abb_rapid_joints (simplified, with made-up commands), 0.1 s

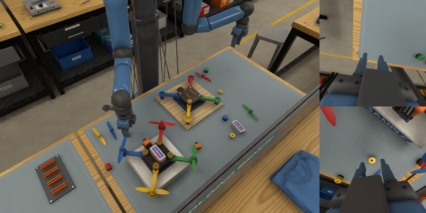R joints 22 4 97 0 -101 -75, 432 -360 856, 0 0 -100, 80 -60 0, 46. L joints 67 -9 121 0 -112 -57, 191 480 910, 0 0 -100, 18 -98 0, 33. Torso joints 748. Base. Camera 984 -478 1720, -55 29 -78, 47 88 0
T_ROB_R: MoveAbsJ [22.2,3.9,97.5,-0.1,-101.5,-75.4], v10, fine, tool0;
T_ROB_R: g_MoveTo 46.0;
T_ROB_L: MoveAbsJ [67.3,-9.2,121.3,0.0,-112.2,-57.0], v10, fine, tool0;
T_ROB_L: g_MoveTo 33.3;
Set_torso [748.1];
Set_base [0.0,0.0,0.0];

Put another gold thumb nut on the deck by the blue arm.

T_ROB_R: MoveAbsJ [22.2,3.8,97.3,-0.1,-101.1,-75.4], v10, fine, tool0;
Set_base [0.0,-0.1,0.0];
